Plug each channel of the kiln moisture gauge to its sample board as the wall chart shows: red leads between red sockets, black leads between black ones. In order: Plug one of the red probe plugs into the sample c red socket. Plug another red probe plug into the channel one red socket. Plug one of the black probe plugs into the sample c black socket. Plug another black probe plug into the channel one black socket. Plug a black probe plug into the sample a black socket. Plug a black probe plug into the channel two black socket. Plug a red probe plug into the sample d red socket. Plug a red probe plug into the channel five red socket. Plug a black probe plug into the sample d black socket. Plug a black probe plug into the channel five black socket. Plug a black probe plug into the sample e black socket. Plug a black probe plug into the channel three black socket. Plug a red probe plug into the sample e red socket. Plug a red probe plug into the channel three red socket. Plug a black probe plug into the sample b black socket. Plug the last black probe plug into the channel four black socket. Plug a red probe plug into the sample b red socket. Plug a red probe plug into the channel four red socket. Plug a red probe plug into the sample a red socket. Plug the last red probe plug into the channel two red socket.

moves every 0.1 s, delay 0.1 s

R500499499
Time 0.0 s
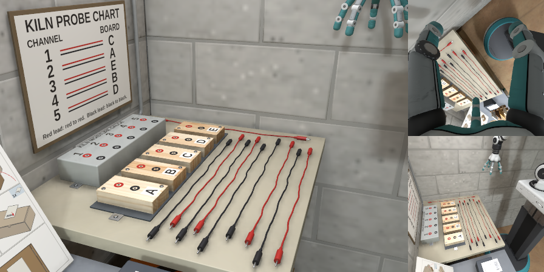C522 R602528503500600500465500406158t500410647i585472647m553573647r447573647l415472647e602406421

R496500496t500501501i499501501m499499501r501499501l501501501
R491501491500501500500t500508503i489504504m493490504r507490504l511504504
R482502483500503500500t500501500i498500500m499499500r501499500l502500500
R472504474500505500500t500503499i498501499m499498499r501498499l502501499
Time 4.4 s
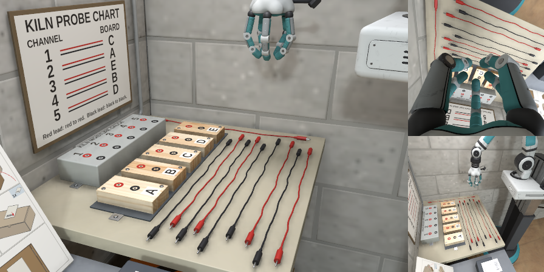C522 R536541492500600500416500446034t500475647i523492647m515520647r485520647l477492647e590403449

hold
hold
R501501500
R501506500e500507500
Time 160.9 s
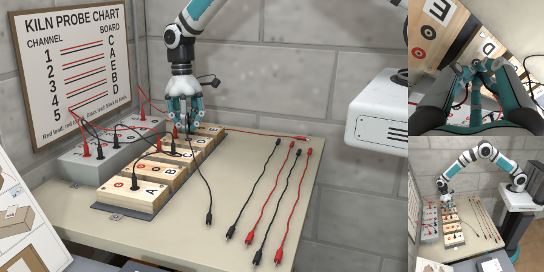C522 R484598514506598482440489421004t500491645i514493644m506513644r496506645l490496642e545472480

R501504500
R501504500
R501504500
R501505500t500510494i488506493m494487492r509487490l509503495
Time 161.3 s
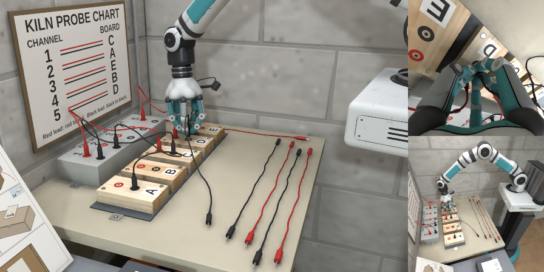C522 R484600514506598482440489421004t500491645i514493644m506513644r496506645l490496642e545473480

R501505500t500512493i486507491m492485490r510486488l511504493
Rt500513492i484508490m491483489r512484486l513505492
hold
hold
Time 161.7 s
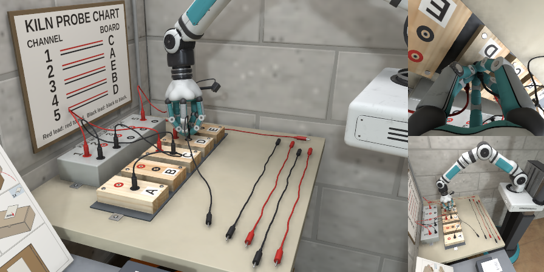C522 R484601514506598482440489421004t500492645i514493644m506512644r496506645l491497642e544474480

hold
R501501500t500520486i476511482m486476480r517476477l521507484
R501500500t500523483i472512477m483473475r519473471l525508479
Rt500513489i481510485m489480483r512482481l516505487
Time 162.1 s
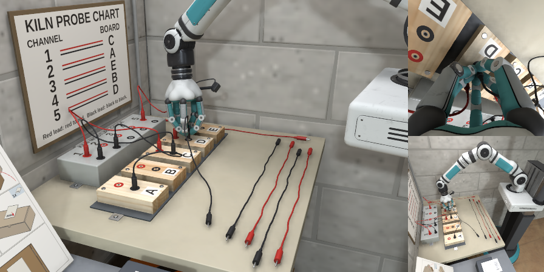C522 R484601514506598482440489421002t500492645i513492643m504512644r497506645l491497642e544474480

Rt500494498i499504497m502498497r498501496l497499499
R501499499t500481502i512499503m511510503r488516502l484495505
Rt500481503i515499504m513512504r488517503l483495506
Ri515499505m513511504
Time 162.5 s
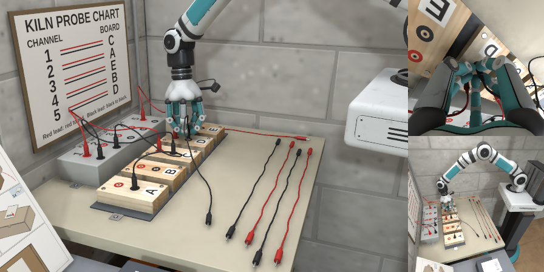C522 R484601514506598482440489421028t500477646i521492645m512519645r488516645l480493645e544474480

Ri507499502m506505502
Ri501500500m501501500
R501499500501500500500l499500500
R502497498505499502500
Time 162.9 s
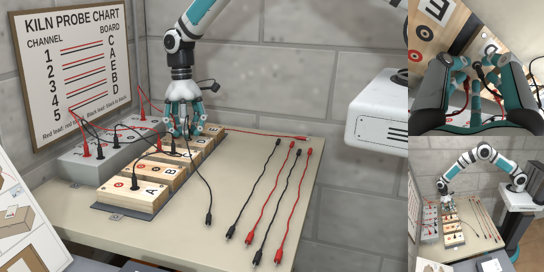C522 R484601514506598482440489421041t500472647i528491647m517524647r484522646l474491647e544474480

R504495496510499504500
R505493494512499504500
R504494495511500504500
R502497497507500502500
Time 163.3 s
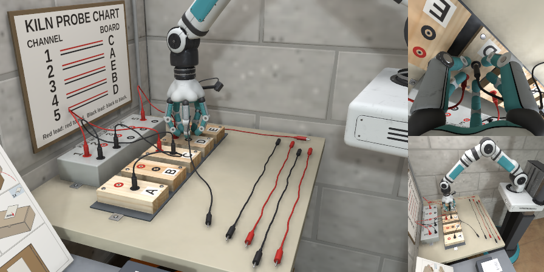C522 R485599513501600498442499419041t500472647i527491647m517523647r484523646l473491647e547466474

R502499499
hold
Rt500502500i498500500m499498500r501499500l502501500
Rt500505500i495501500m497496500r503496500l505502500
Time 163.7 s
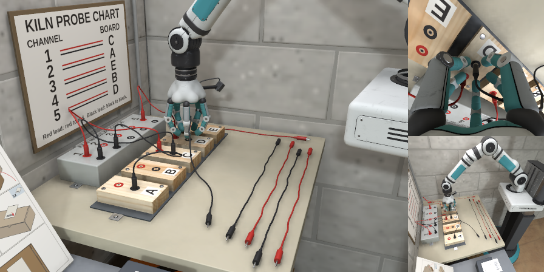C522 R485599512501600500442501419041t500472647i527491647m517523647r484523646l473491647e547465473

Rt500505500m497496500l505502500
Rt500505500i495502500m497496500r503496500l506502500
Rt500505500i495502500m497495500r503496500l506502500
Rt500505500i495502500m497495500r503496500l506502500
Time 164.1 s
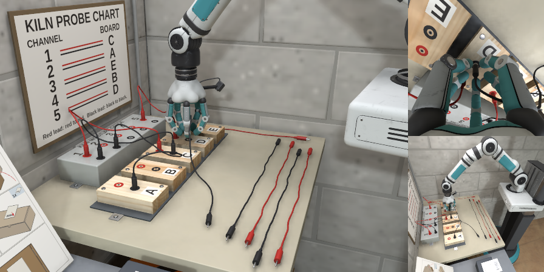C522 R485599512501600500442501419028t500479647i521493647m513518647r487518647l480494647e547465473

Rt500505500i495502500m497495500r503496500l506502500
Rt500505500i494502500m496495500r503496500l506502500
Rt500505500i494502500m496495500r503496500l506502499
Rt500505500i494502500m496495500r503495500l507502499
